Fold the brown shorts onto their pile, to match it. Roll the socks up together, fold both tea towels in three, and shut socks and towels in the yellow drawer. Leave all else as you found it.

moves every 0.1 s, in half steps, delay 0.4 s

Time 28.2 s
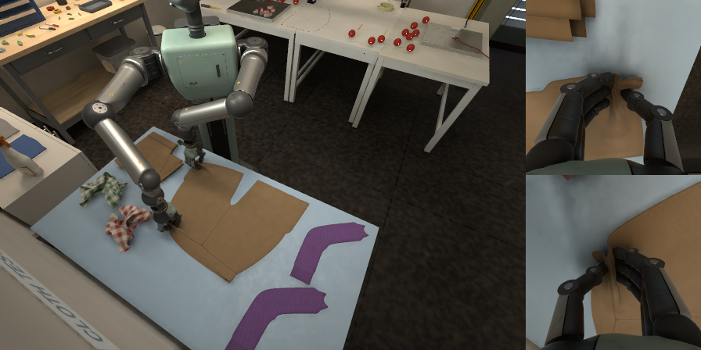C552 R400749372500600500548500588005t500485646i523507647m500508647r477509647e358639422 L415749458500600500559500581012t500519645i523492647m500490647r477490647e477643444

Rt500515494i500491496m500492496r500494496 L502504504m500507499r500507499
Rt500525488i500486493m500486494r500489494 Lt500491497i500506498m500505498r500504498
Rt500531483i500482491m500482492r500485492 Lt500479491i500511494m500510495r500509495
Lt500470485i500515492m500515492r500513493
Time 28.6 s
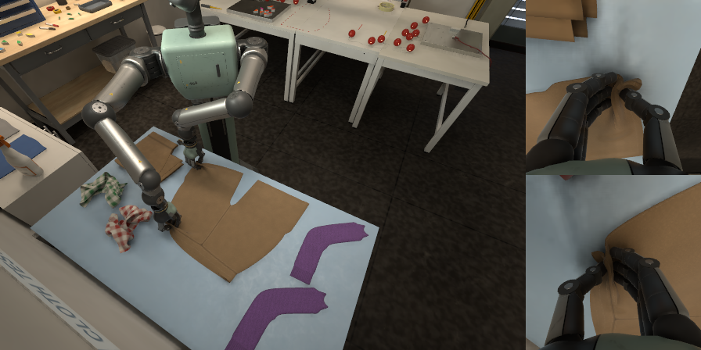C552 R400749373500600500548500588005t500483646i523504648m500506648r477505648e358639422 L415749458500600500559500581007t500517646i523497648m500493648r477494647e477643444

Ri500486492 L502504504t500470484i500515492m500516492r500514493
Rm500481491r500493496
Li500506497
hold
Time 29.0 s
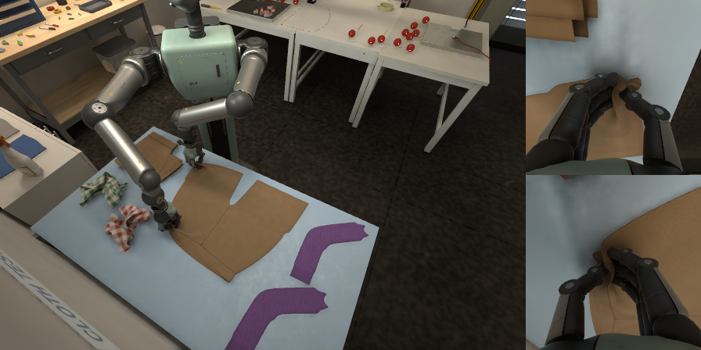C552 R400749373500600500548500588001t500488645i523499646m500507648r477498644e358639422 L415749458500600500559500581002t500514645i523502646m500495647r477498646e477643444

L502502504
R499500502 L506494501
R499494502499500502500 L514482497502500501500
R500488500498500503500 L520468494502500504500
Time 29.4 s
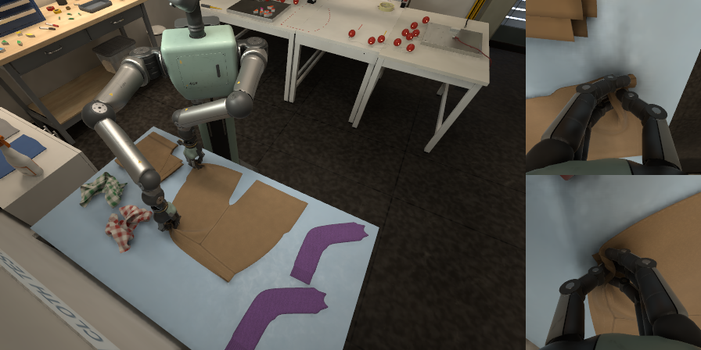C552 R400749373500600500548500588001t500488644i523498645m500507648r477496643e358639422 L415749458500600500559500581001t500511644i523514639m500493647r477500645e477643444

R503482499500500504500 L526458492502500504500m500520491
R504478500500500504500t500525485 L528454491502500504500
R503478502498498503500 L530456490502500504500e545468499
R503478499498498503500 L531458488502498504500e549468499
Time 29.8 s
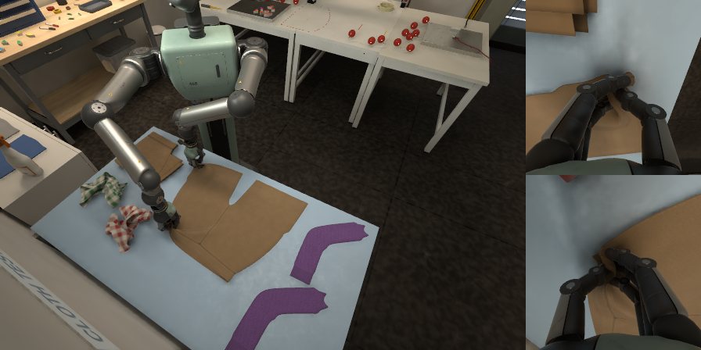C552 R400748373499600500548500588001t500490644i523498645m500508648r477496643e358638422 L417745456499600501559500581001t500510644i523514639m500491648r477500645e481641443

R503478499500500504500 L529456487502498504500e547468503
R504480500500500504500 L531458488502500504500
R504482500498500503500 L533460487504500505500
R505480499498500503500 L533460485504500505500
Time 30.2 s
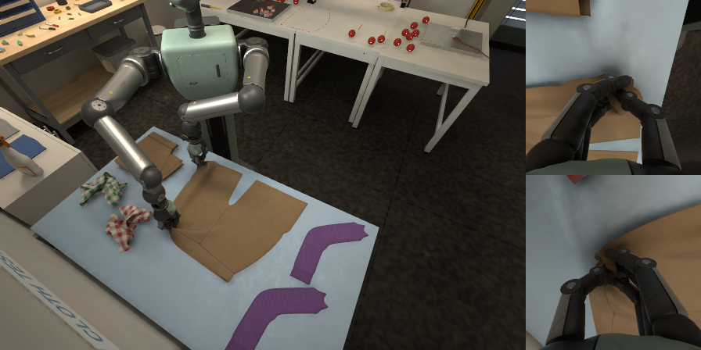C552 R400743372496600500548502588000t500491643i523498645m500509648r477496642e359635422 L424734453495600502558501581001t500510644i523514639m500491648r477500645e491634443

R505480499499500506500 L534462486506500506500
R505480499499500509500 L534462486505500508500
R507480497499500509500 L537462485505500510500
R507482497498500508500 L538464483507500509500
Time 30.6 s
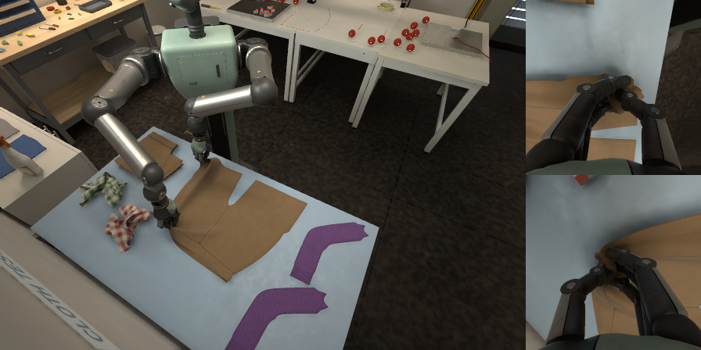C552 R401739372493600499548504588000t500491643i523498645m500509648r477495642e361633422 L430726450491599505559501581001t500509644i523514639m500491648r477499645e502628445

R508482498498498508500 L538464483507500509500r500513493
R507482497498498508500 L538466483505498508500m500522490
R508482495498500508500t500523486 L540468484505498508500
R507486497499500506500r500496498 L532474489505500508500m500523489
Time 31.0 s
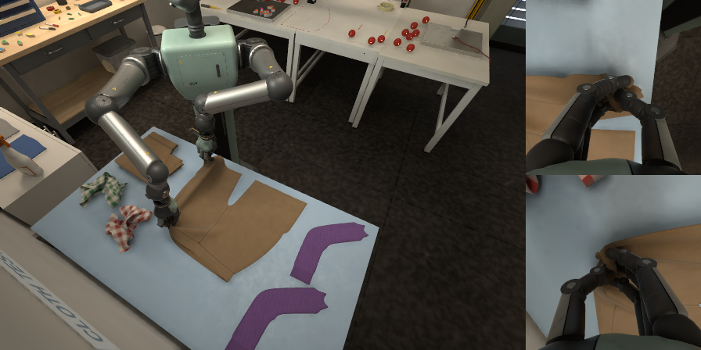C552 R403736371488599498547507588000t500491643i523498645m500509648r477495642e366631421 L438718446484598509559502581000t500507642i523514639m500490649r477498646e516625448

R504490498500500504500 L523480493504500505500t500480488
R501494498 L511490497e513492506
R497496501m500477489 Le500494500
L501500503
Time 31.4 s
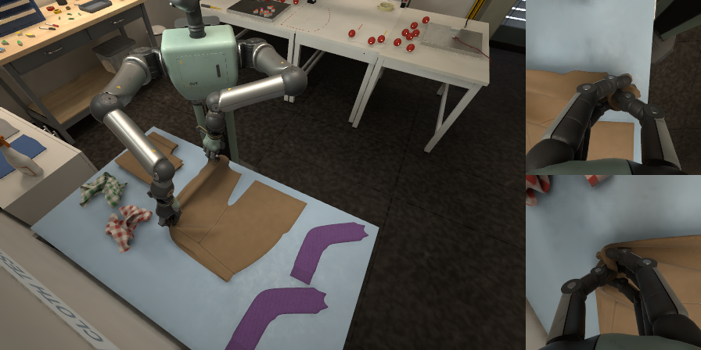C552 R405733370483599498546510588000t500493642i523499646m500510649r477493641e371630421 L445712442478597512558503581000t500505641i523514639m500489649r477497647e528623453

hold
hold
hold
hold
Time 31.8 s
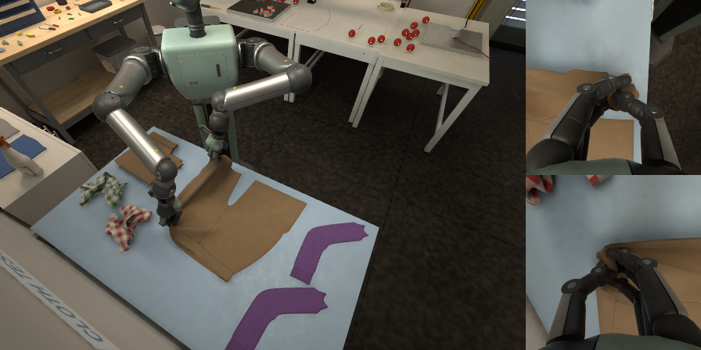C552 R405732370482598498547510588000t500493642i523499646m500510649r477493641e372630421 L446711442478597513558503581000t500505641i523514639m500489649r477496647e529622454

hold
hold
hold
hold
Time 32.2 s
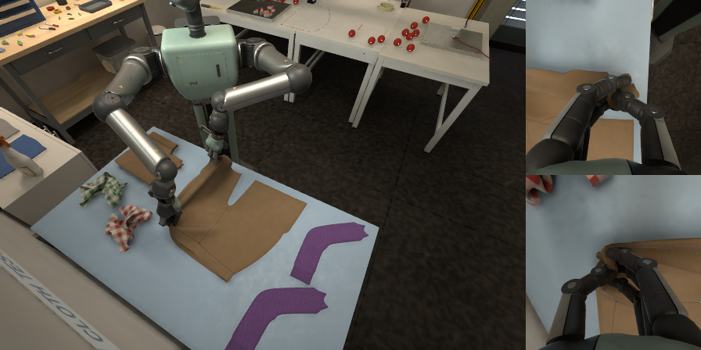C552 R405732370482598498547510588000t500493642i523499646m500510649r477493641e372629421 L446711442478597513558503581000t500505641i523514639m500489649r477496647e529622454

B503502500
B508509500
B516519500
B524529501
B531537501
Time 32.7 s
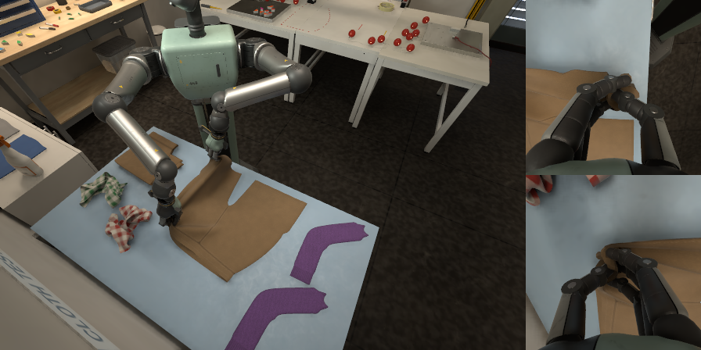C552 R405732370482598498547510588000t500493642i523499646m500510649r477493641e373629421 L446711442478597512558503581000t500505641i523514639m500489649r477496647e530622454

B536543501
B539547500
B540548500
B541549500
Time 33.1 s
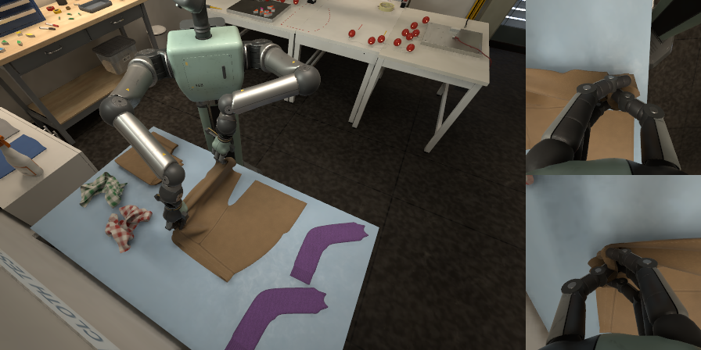C552 R418732363483598498547510588000t500493642i523499646m500510649r477493641e386630413 L459711434478597512558503581000t500505641i523514639m500489649r477496647e543622447

L500498504 B539546500
B535542501
B530536501
B525529500
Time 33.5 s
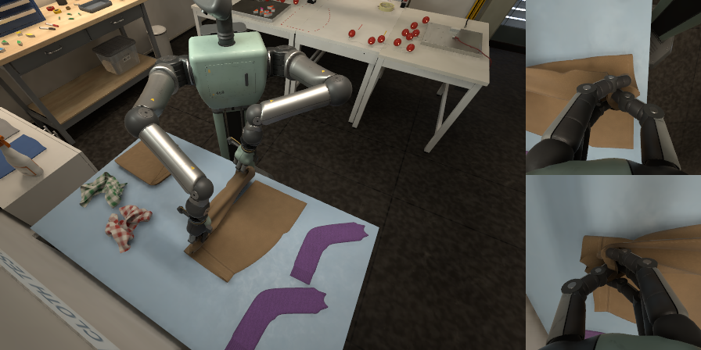C552 R446732348482598498547510588000t500493642i523499646m500510649r477492641e410630400 L486711419478597513558503581000t500505641i523514639m500489649r477496647e567622434

B518521500
B509511500
hold
hold
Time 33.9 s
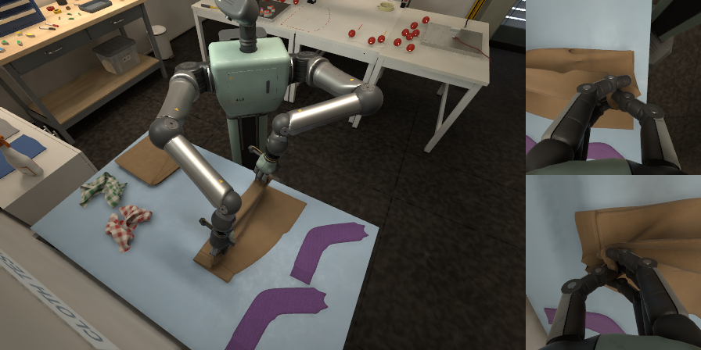C552 R462732339482598498546510588000t500493642i523499646m500510649r477492641e428629390 L503711411477597513558503581000t500505641i523514639m500489649r477496647e585622424

hold
L502500501500500500500
hold
hold
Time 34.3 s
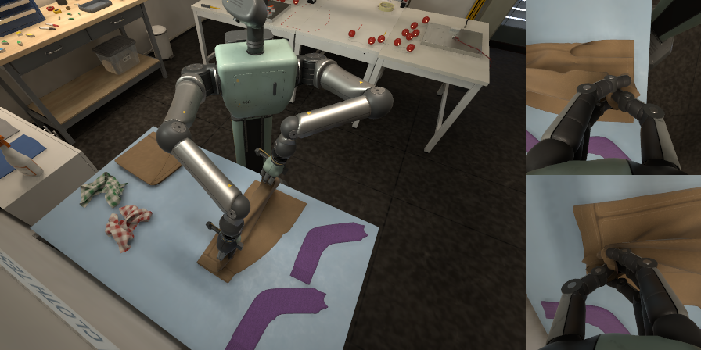C552 R464732337482598498546510588000t500493642i523499646m500510649r477492641e431629388 L505711409478597512558503581000t500505641i523514639m500489649r477496647e588622422

hold
hold
hold
hold
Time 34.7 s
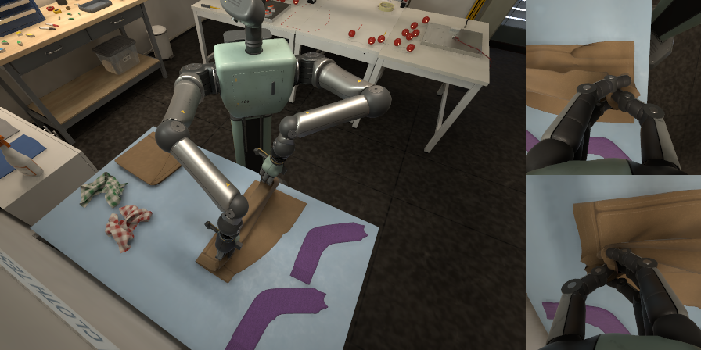C552 R464732337482598498546510588000t500493642i523499646m500510649r477492641e432630388 L505711409477597513558503581000t500505641i523514639m500489649r477496647e589622422

R501498503500500500500 L502500501500500500500
hold
L501498503
L500498504
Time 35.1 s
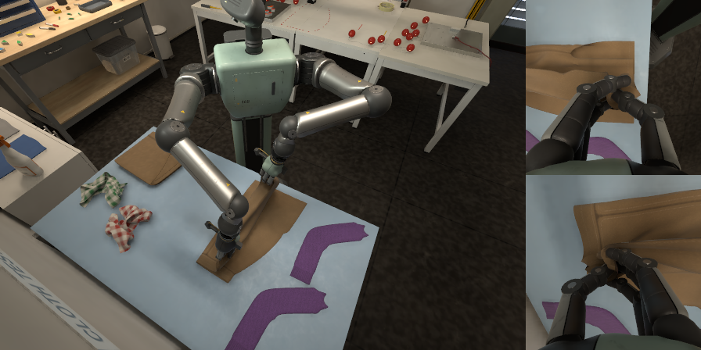C552 R464732337482598498546510588000t500493642i523499646m500510649r477492641e432629388 L505711409477597512558503581000t500505641i523514639m500489649r477496647e589622422

hold
hold
hold
hold
hold
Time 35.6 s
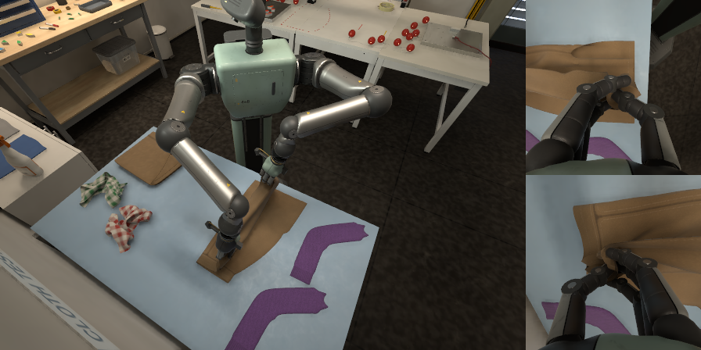C552 R464732337482598498547510588000t500493642i523499646m500510649r477492641e432629388 L505711409477596512559504581000t500505641i523514639m500489649r477496647e589622422

Ri500507500r500511503
Rr500508501
Ri500508500r500512504
Ri500510501r500513504
Ri500511502r500514505
Ri500511502r500513504
Ri500512501r500512502
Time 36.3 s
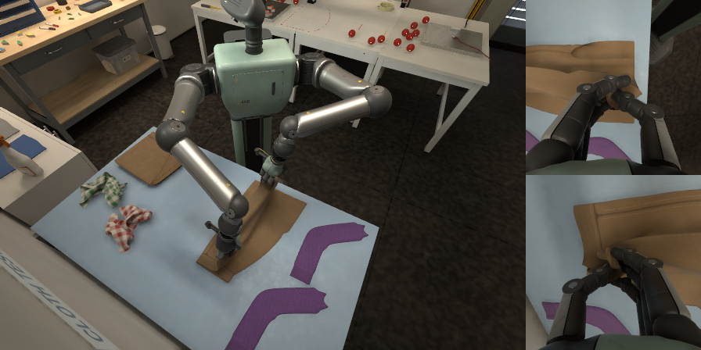C552 R464732337482598498547510588000t500497641i523508646m500512649r477501643e432630388 L505711409477597513559503581000t500505641i523514639m500489649r477497647e589622422

Ri500511500r500511501
Ri500511500r500511500
Ri500512500r500512501
Ri500512499r500512500
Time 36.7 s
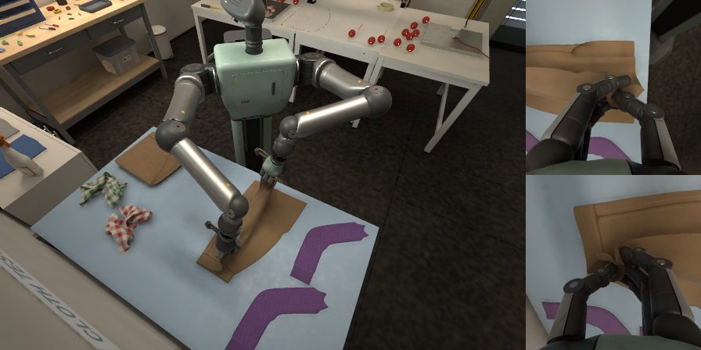C552 R464732337482598498546510588000t500498640i523522649m500513650r477518648e432630388 L505711409477597513558503581000t500505641i523514639m500489649r477499646e589622422

Ri500512500r500512500
Ri500512499r500512499
Ri500512499r500512499
R497494505r500512498 L495494504
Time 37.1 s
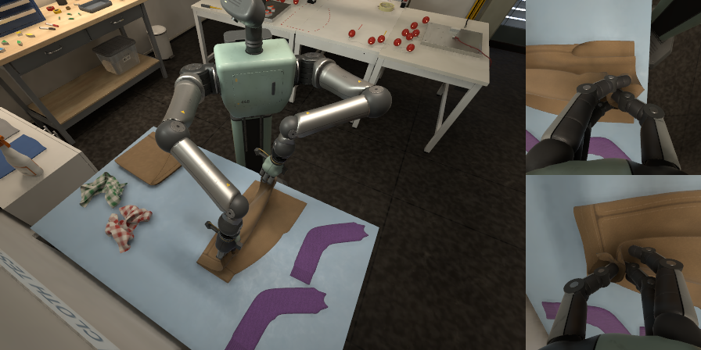C552 R464732337482598498546510588000t500499640i523534648m500513650r477530649e432630388 L505711409477597513558503581000t500505641i523514639m500489649r477499646e589622422

R489484510i500505499 L489482507501500503500
R479470515 L482468510501500505500
R470460519r500503500 L475458515503500507500
R465458523 L469454516505500508500
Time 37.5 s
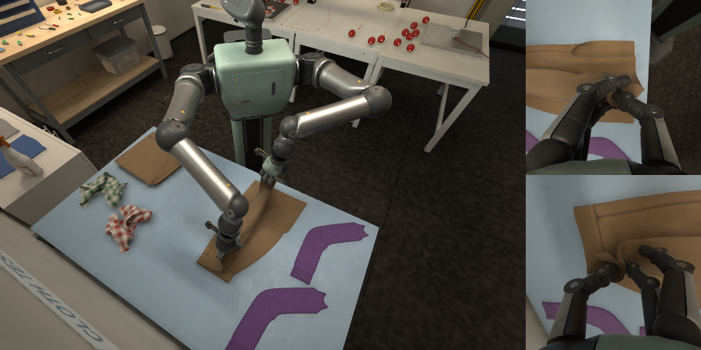C552 R464732338482598498546510588000t500499640i523547647m500513650r477544648e431629388 L505711409477597513558503581000t500505641i523514639m500489649r477499646e589622422

R464460525501500498500 L467454515507500509500
R464464525 L467458515507500509500
R464470525e467468513 L469462516505500508500
R462476524e470464515 L469466516505500508500
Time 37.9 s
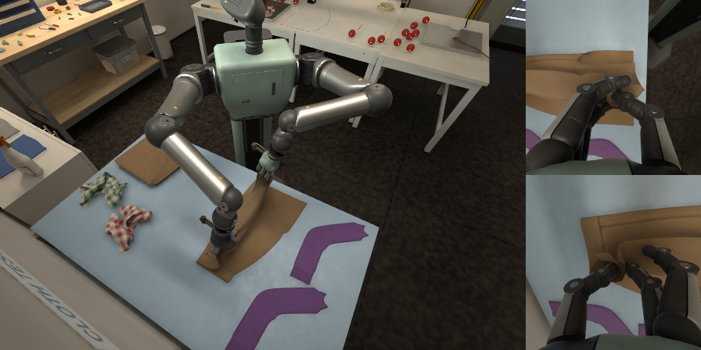C552 R457724342483598498546510588000t500499640i523549647m500513650r477549647e422624390 L498702412472595515558504581000t500505641i523514639m500489649r477499646e588620422

R461480526 L470472519505498508500r500505497
R460486527503500499500 L470478519505498508500m500525488
R461492526 L468482518
R459498525 L468486518t500484490e475492492
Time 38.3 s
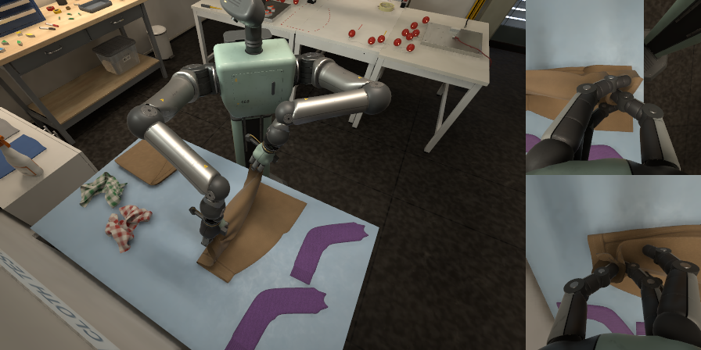C552 R450718346483599498546510588000t500499639i523549647m500513650r477550647e413617393 L492695414467593518558505581000t500502640i523514639m500488650r477508641e586618422

R458498526 L468488518498500499500e467484492
R458498526 L470490519498500496500
R457502528 L470490519498500496500
R457504528 L472490520498500496500
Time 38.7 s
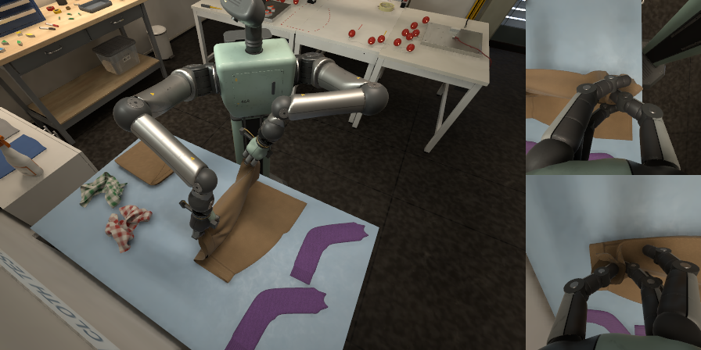C552 R440717351484599499546508588000t500499639i523549647m500513650r477550647e403615396 L484691418464591520557505582000t500502640i523514639m500487650r477508641e583618420

R457506528 L472492520498500496500
R457508528 L470492519498500496500
R455512529 L470494519498500496500
R458514526e467506520 L474496520498500496500
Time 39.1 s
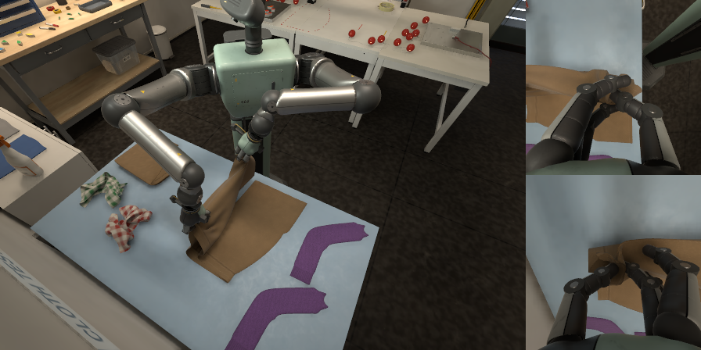C552 R432718356484599499546509588000t500499639i523549647m500513650r477550647e393615401 L478689421467592518557504582000t500502640i523514639m500487650r477508641e575615418

R469512521e477504514 L481496516m500526488
R483506513 L489496510498500499500
R496502507
L502498504r500501500
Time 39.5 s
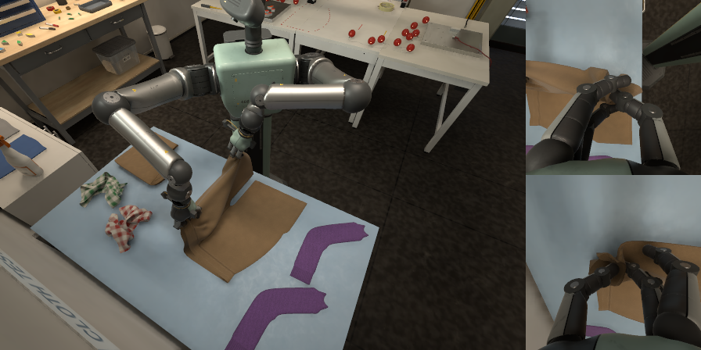C552 R421721362484599499546509588000t500499639i523549647m500513650r477550647e384617406 L471688425470594517558504582000t500501640i523514639m500487650r477510640e567613416

hold
hold
hold
hold
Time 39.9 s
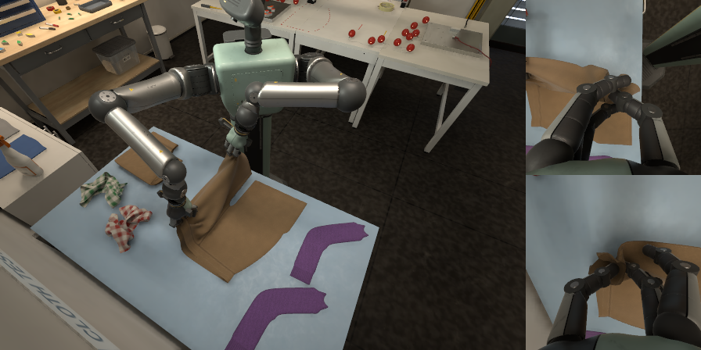C552 R419722363483599499546509588000t500499639i523549647m500513650r477550647e382618407 L470688426470594516557504582000t500501640i523514639m500487650r477510640e565612416

R501498503
hold
hold
hold
R511500497499500502500 L510506499502500504500
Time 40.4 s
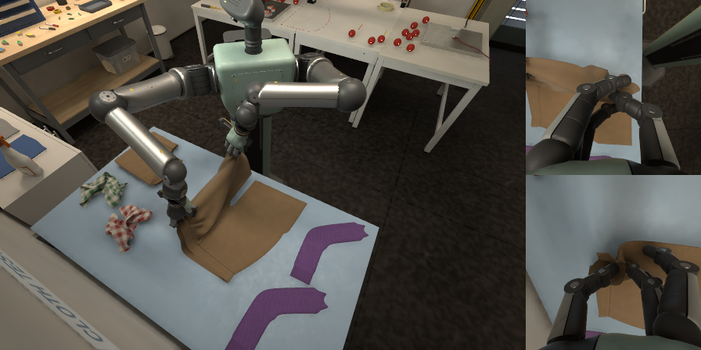C552 R419722363483599499546509588000t500499639i523549647m500513650r477550647e382618407 L470688426470594516558504582000t500501640i523514639m500487650r477510640e565612416

R521502492499500506500 L519514492505500508500
R533506485499500509500 L531522488506500513500
R539510482499500509500 L537528485507500516500
R539510482498498511500 L538530483509500517500
R536510482498498511500 L535530484509500517500
R534510483498500511500 L534530486509500517500
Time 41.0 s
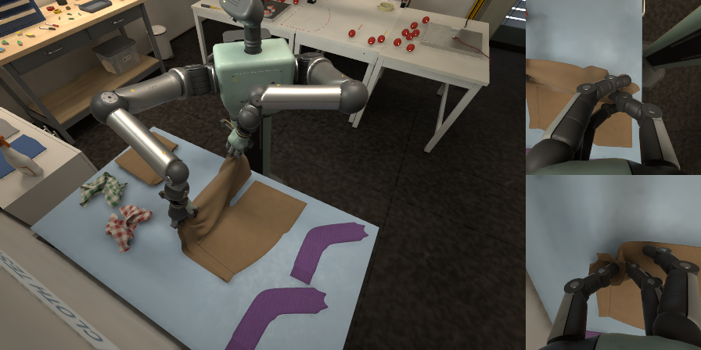C552 R422723362481598499546510588000t500499639i523549647m500513650r477550647e388618403 L472690425466592519558504582000t500501640i523514639m500487650r477511640e572617416

R532510486497500510500 L534530486509500517500
R532508486497498510500 L535530484510500515500
R529508487497498510500 L537528485509500517500e547534526
R527508486497498510500 L537528485509500517500
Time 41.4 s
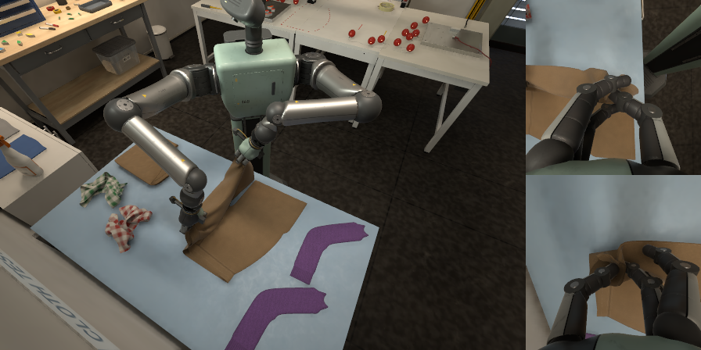C552 R430726357473596498545514588000t500499639i523549647m500513650r477550647e401619396 L479697421455586525557506582000t500501640i523514639m500487650r477511640e586628419

R523508488497498510500 L538530483509500517500
R522510490497496510500 L537530485509500517500
R523508488497496510500 L537528485507500516500
R521510489497498510500 L534528486507500516500m500527488
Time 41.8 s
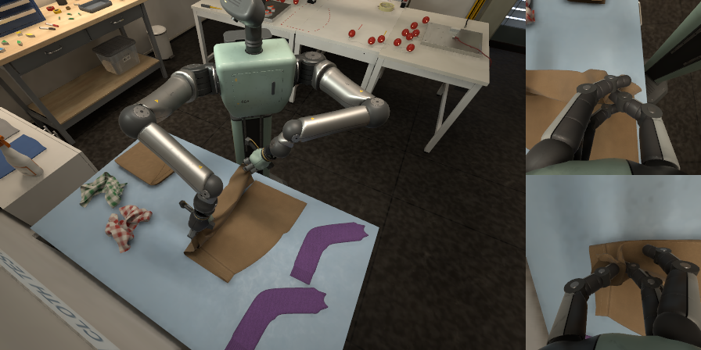C552 R437728353466594496542520588000t500499639i523549647m500513650r477550647e412621392 L488704417444577531556508582000t500501640i523514639m500487650r477511640e596636425

R521510489497498510500 L534530486510500515500
R520510491497498510500 L533532485510500515500
R520512491497498510500 L533532485509500517500
R521512489498498508500 L532534486509500517500
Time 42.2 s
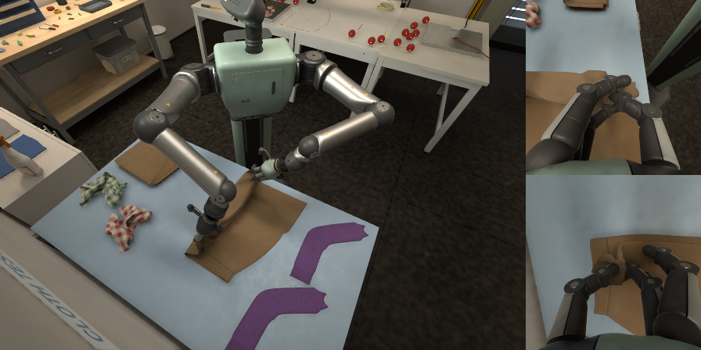C552 R442731350459591493539524589000t500500639i523549647m500513650r477550647e422623390 L495711413435567535555510583000t500501640i523514639m500487650r477511640e603644430

R521512489499498506500 L532534486508500514500
R518514490499498506500 L530534485508500514500
R517516491500498504500 L529534487508500514500
R517516491500498504500 L528536489506500513500
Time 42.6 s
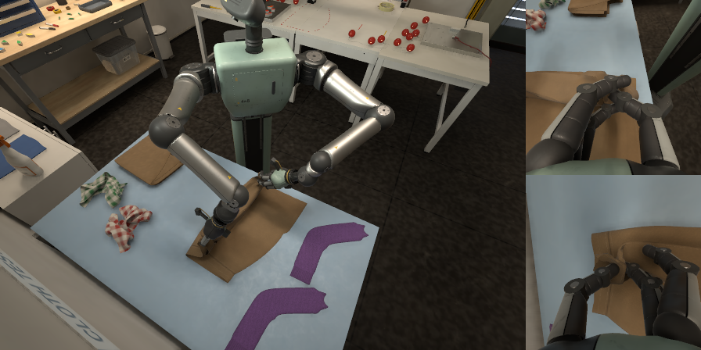C552 R445733348454588491536528589000t500500639i523549647m500513650r477550647e432627388 L502717410428558539554510584000t500500640i523514639m500487650r477511640e606650433

R517516491501498505500 L528536489506500513500
R517518491501500505500 L526538488508500514500r500501500
R517516491499500506500 L523538488507500511500
R512514496 L519528492507500509500
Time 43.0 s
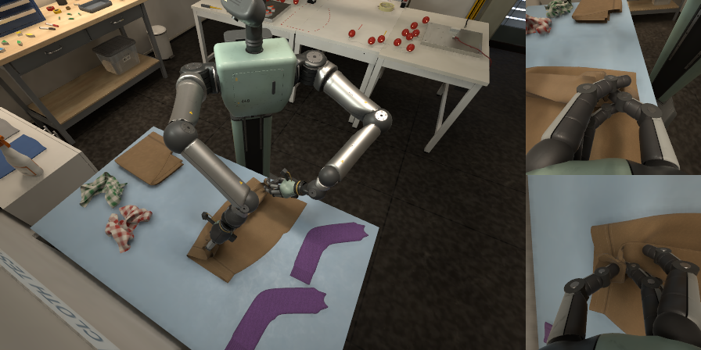C552 R450737345450586490534530589000t500500639i523549647m500513650r477550647e440632388 L509726406422546543553511584000t500500640i523514639m500487650r477511640e605655434

R507508497501498503500 L512518496503500507500
R503504499 L505508499
hold
L499498502500500500500
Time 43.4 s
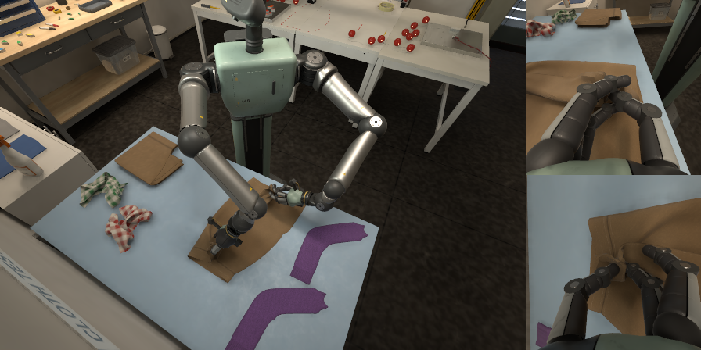C552 R454741343447584491532531589000t500500639i523549647m500513650r477549647e448637389 L514734404418536545552511585000t500500640i523514639m500487650r477511640e601660432

hold
hold
hold
hold
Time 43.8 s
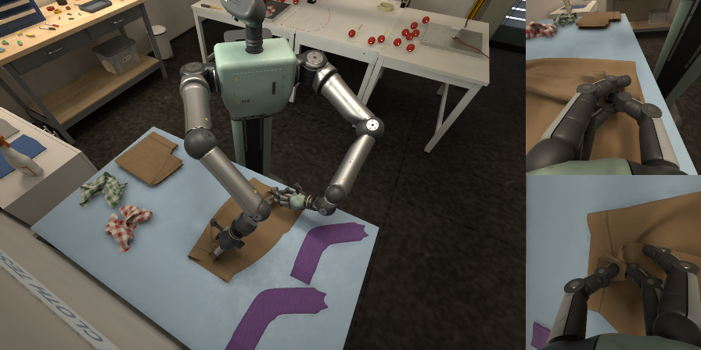C552 R454742342446584491532530590000t500500639i523549647m500513650r477549647e450638389 L515735403418534545552512585000t500500640i523514639m500487650r477512640e600661432

R496498502 L496498502
hold
R496498502 L496500502
hold
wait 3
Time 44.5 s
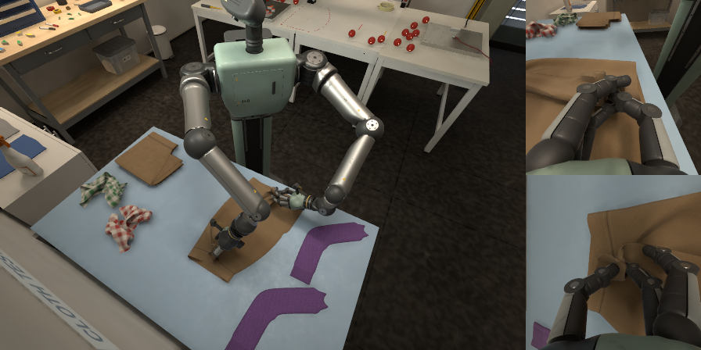C552 R454742342446584491532530590000t500500639i523549647m500513650r477549647e450638389 L515735403418535545552512585000t500500640i523514639m500487650r477512640e600661431

R500498500 L503498502502500504500
R503498499 L507498500503500507500
R507498497501500503500 L512500496507500509500
R509496496 L515500495507500511500
R511496497 L516500496507500511500
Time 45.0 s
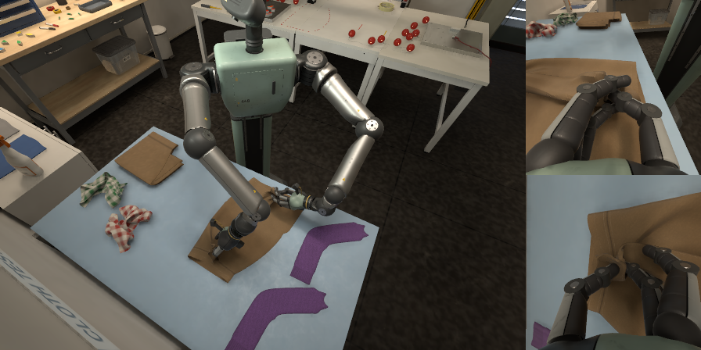C552 R454742342446584491532530590000t500500639i523549647m500513650r477549647e450638389 L515735403417533545551512585000t500500640i523514639m500487650r477512640e600661431

R509496496501500503500 L516500496507500511500
R508496495 L516500496506500513500
R508494495 L515498498506500513500e486512492
R507494497 L511498497505500508500
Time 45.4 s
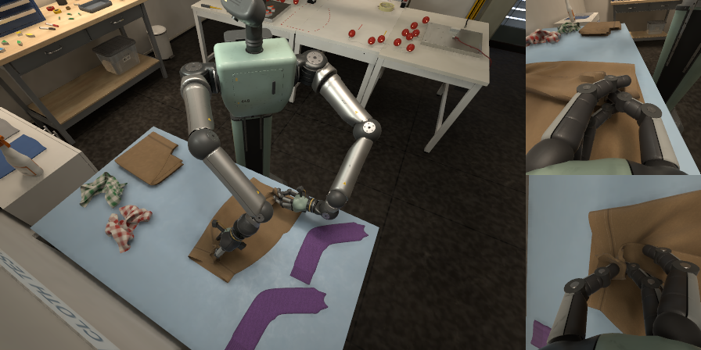C552 R456741341445583491531530590000t500500639i523549647m500513650r477549647e453640390 L519735402415525547550512586000t500500640i523514639m500487650r477512640e597663430

R503496499499500502500 L508498498504500505500
R500498500
hold
R498498503500500500500
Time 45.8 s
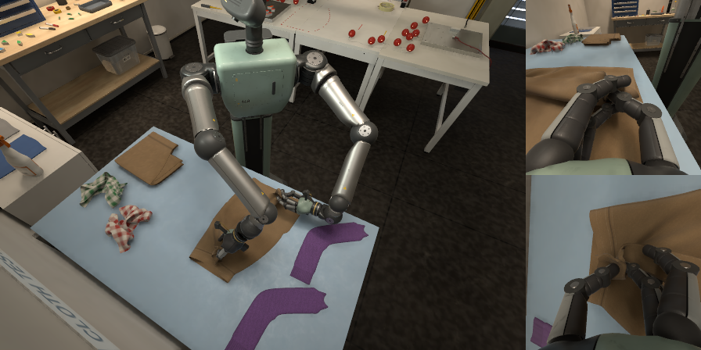C552 R458741339444582492531530590000t500500639i523549647m500513650r477549647e457642391 L522735400413515548549512586000t500500640i523514639m500487650r477512640e595664429

R498498503
hold
Rt500496501i500476500m500493494r500476500
Rt500463506i500478500m500517496r500478500
Rt500455505i500486499m500523494r500486499
Rt500452502i500500499m500528495r500501499
